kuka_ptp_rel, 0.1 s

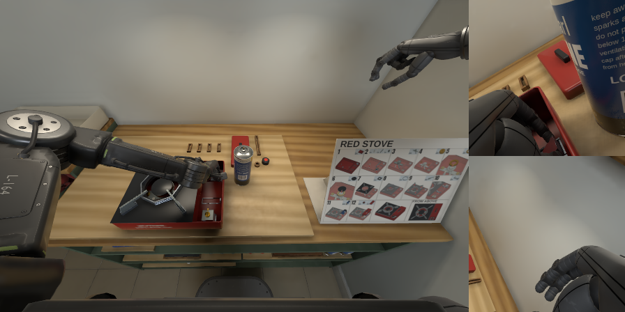R joints 115 77 -85 94 110 -66 -12, 523 -360 408, 26 16 -95, 81 51 30, 20, tips 13 23 104, 20 56 106, 5 56 105, -8 34 56, -18 33 50. L joints 96 33 -126 119 30 -54 120, 486 60 49, 2 -25 -97, -100 -2 -2, 4, tips 13 -28 104, 13 -51 105, 6 -38 53, -9 -36 47, -19 -36 42. Torso joints 748. Base. Head 0 48. Camera 133 -1 567, 67 0 -74, 0 -100 0

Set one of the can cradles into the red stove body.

R: GRIP(19.4)
L: GRIP(0.0)
